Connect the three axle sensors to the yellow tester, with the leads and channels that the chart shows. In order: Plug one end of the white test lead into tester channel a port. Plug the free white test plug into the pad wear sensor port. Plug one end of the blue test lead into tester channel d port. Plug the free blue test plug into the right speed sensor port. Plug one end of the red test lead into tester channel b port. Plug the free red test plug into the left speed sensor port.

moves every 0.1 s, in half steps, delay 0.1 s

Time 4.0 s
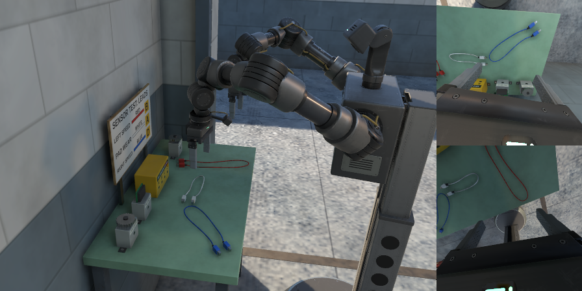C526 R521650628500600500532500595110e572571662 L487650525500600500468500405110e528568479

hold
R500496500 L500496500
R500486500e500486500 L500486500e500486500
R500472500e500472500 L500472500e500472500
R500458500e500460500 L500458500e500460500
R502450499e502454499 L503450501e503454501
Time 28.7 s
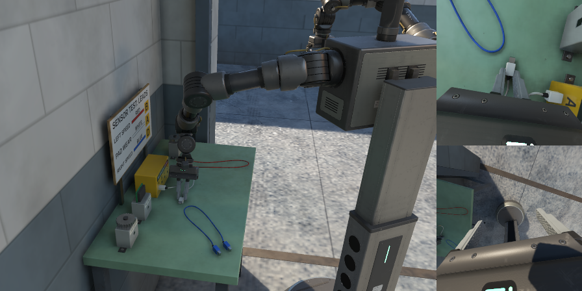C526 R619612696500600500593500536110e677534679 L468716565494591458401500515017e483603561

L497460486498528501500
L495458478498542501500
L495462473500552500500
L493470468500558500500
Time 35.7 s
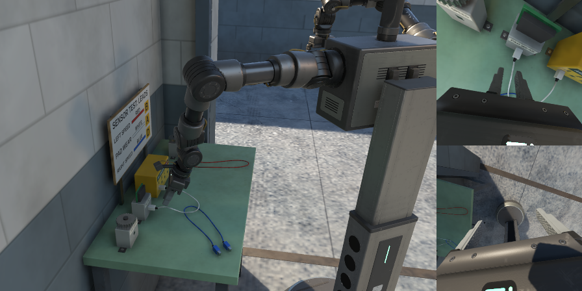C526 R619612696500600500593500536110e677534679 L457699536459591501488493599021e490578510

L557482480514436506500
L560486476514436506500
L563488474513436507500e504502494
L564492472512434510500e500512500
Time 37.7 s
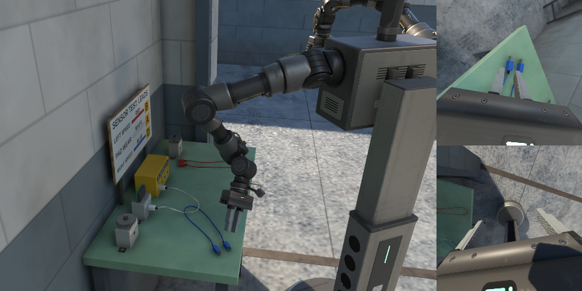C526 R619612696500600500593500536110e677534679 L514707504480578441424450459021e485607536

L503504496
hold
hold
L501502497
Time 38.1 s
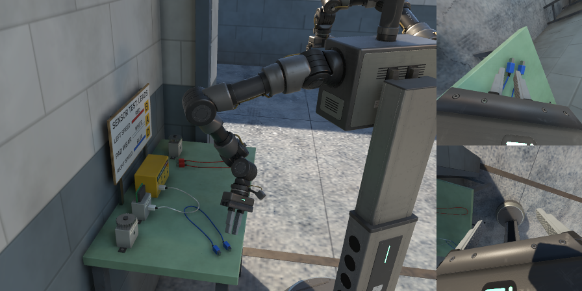C526 R619612696500600500593500536110e677534679 L514708503481578441424450459021e486608536

L497512490500498500500
L495524482
L494528480
L494524480
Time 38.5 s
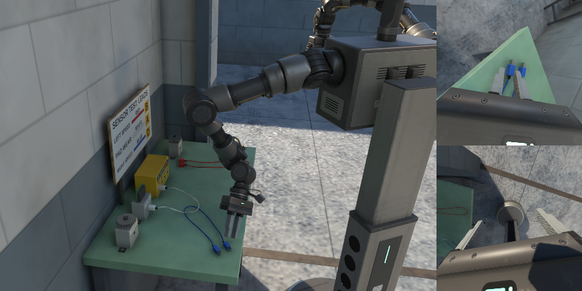C526 R619612696500600500593500536110e677534679 L514712501481578441424450458021e486609536

L495518487
L497512490
L496506493
L491506491
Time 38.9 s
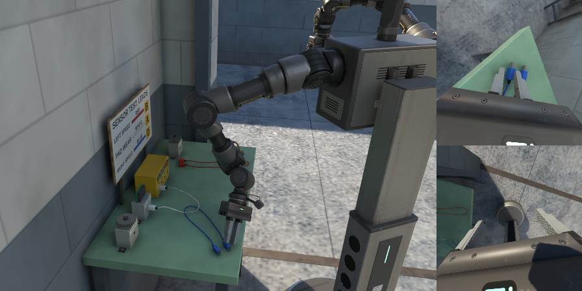C526 R619612697500600500593500536110e677534679 L513714498481578441424450458021e487611535

L488506490502498499500
L491508491
L494508492
L497508495503500496500
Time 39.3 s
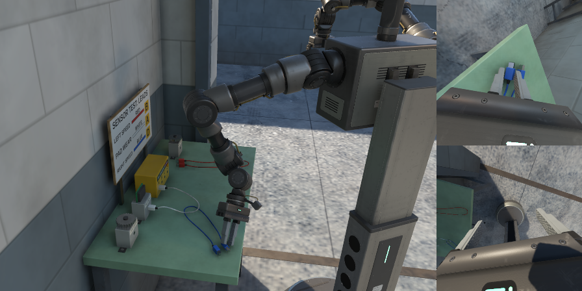C526 R619612696500600500593500536110e678534679 L511715497480578441425449458022e486609534

L498506496506500486500
L498508496514498475500
L498508496518498469500
L498508496519500468500
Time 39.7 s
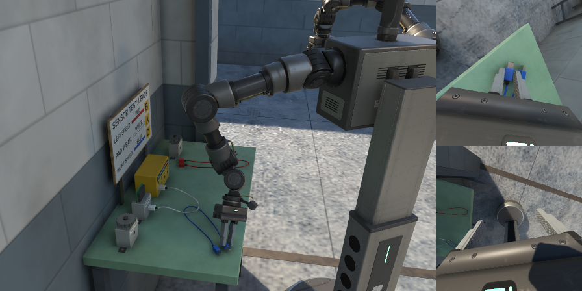C526 R619612697500600500593500536110e677534679 L510715496490583446420461454020e486604529

L498508496519502468500
L498506496519500468500
L498506496517500467500
L499504498516500469500
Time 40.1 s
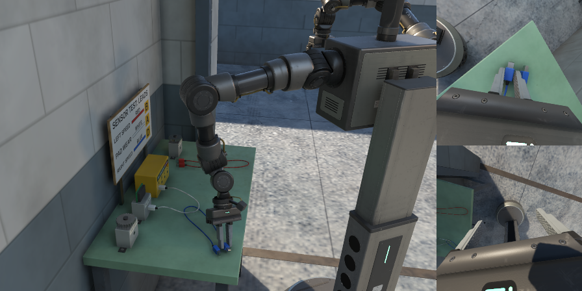C526 R619612696500600500593500536110e677534679 L510717496510590458414487451021e486594522

L498502501511500481500
L498500501505500493500
hold
L500498500500500500479
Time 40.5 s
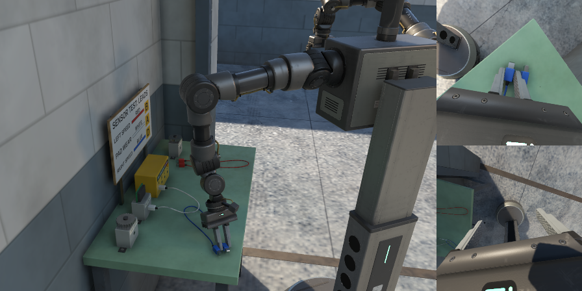C526 R619612696500600500593500536110e677534679 L509717496521591463413500451021e486592520

hold
hold
hold
hold
hold
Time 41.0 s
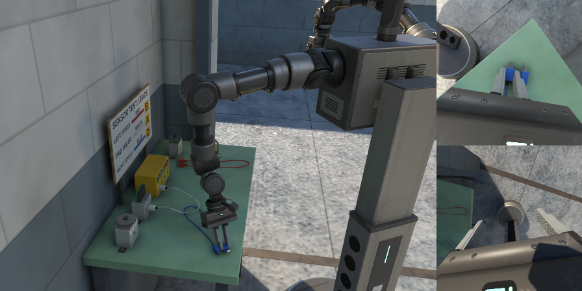C526 R619612696500600500593500536110e677534679 L509717496521591463413500451017e486592520

L501488506500502500500
L497476513500506500500
L494462523500518500500
L490454532500530500500
L484452548500544500500
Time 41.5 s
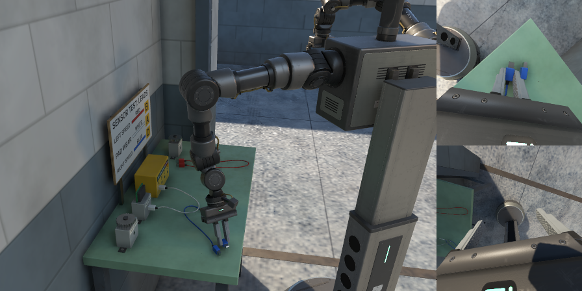C526 R619612696500600500593500536110e677534679 L509713498519591462410500456017e486588518

L481456559498554501500
L476464571498562501500
L471472580500566500500
L469480590500568500500
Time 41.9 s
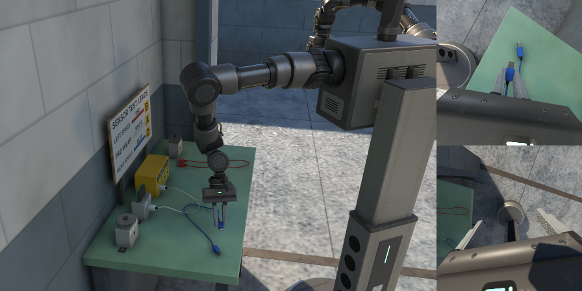C526 R619612696500600500593500536110e677534679 L505703510504591458400500490017e487584517

L469484597498568501500
L465488603498568501500
L463492609500568500500
L462496611501568502500
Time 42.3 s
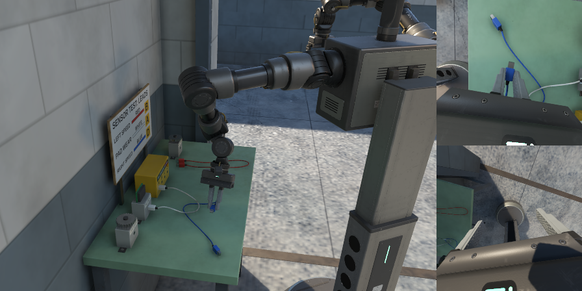C526 R619612696500600500593500536110e677534679 L498700529484591461407500537017e485590525

L463498616501568502500e491530561
L463502616499566503500
L459504618498566501500
L459508613500566500500
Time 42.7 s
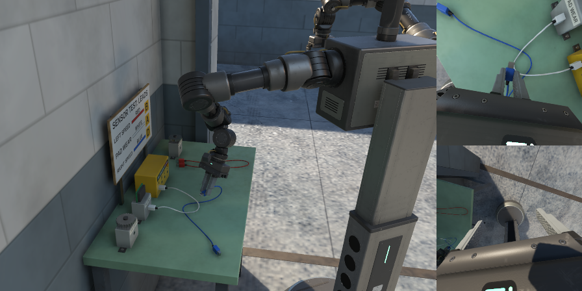C526 R619612696500600500593500536110e677534679 L490699552468591473435500576017e483596536

L459510613501568502500
L460512606501566502500
L459514604502564499500
L452518603502556499500
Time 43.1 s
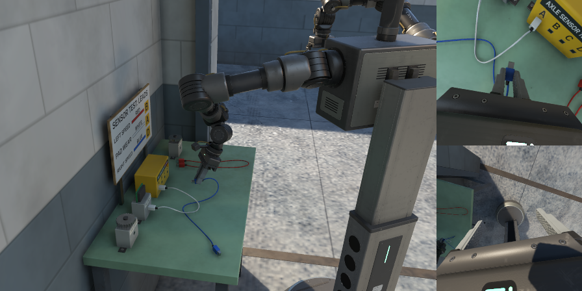C526 R619612696500600500593500536110e677534679 L481701575458590490477501597017e482599543

L448522601503548501500
L444526589503534501500e501510533
L446528575502520499500
L459522548502508499500
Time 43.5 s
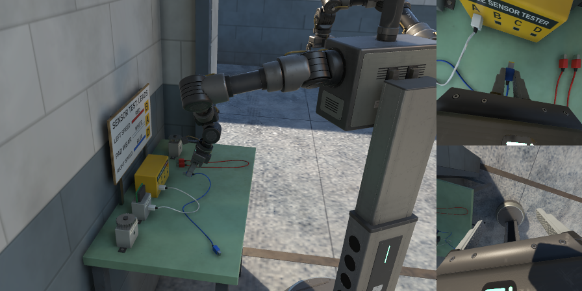C526 R619612696500600500593500536110e677534679 L471706595457590504511500599017e483601548

L476514523
L488506508
L493502504
L496502500
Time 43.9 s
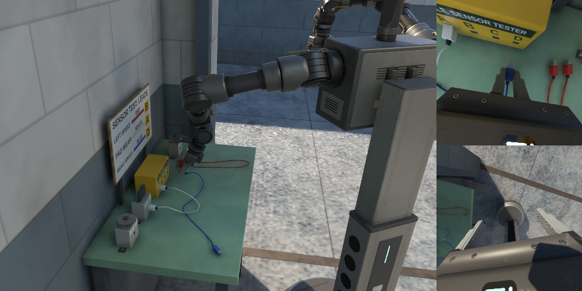C526 R619612696500600500593500536110e677534679 L465709603458590506515500599017e483603552

hold
L500502500
hold
hold
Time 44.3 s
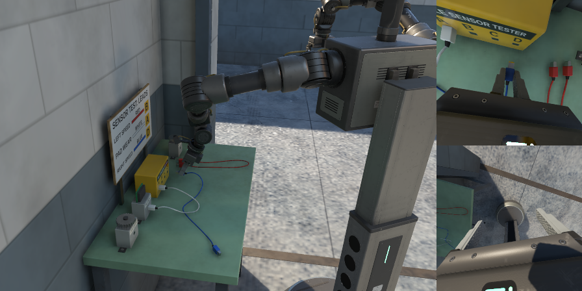C526 R619612696500600500593500536110e677534679 L464710603458590507515500599017e483603553

hold
L481500503499500498500
L463502507499500494500
L462502508
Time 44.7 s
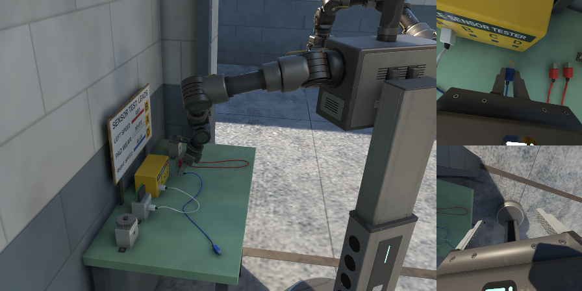C526 R619612696500600500593500536110e677534679 L462710603458591506514500599017e483603553

L471500506
L481498503
L486498503
L490500503
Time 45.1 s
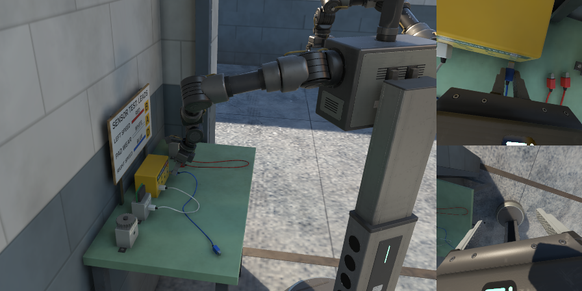C526 R619612696500600500593500536110e677534679 L456710604460592506514500599017e483603553

L492500502
L489500501
L487498502
L483500502499502503500
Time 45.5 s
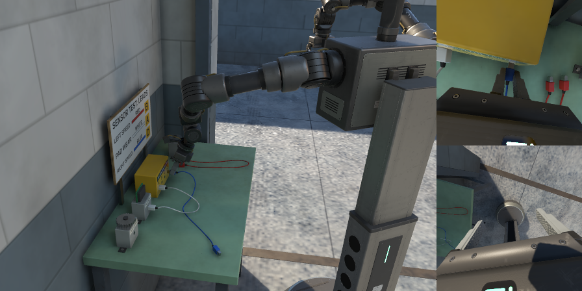C526 R619612696500600500593500536110e677534679 L454710604460592506514500599017e483603554

L479500504500500504500
L473500505501500506500
L469500505502500508500
L471500504
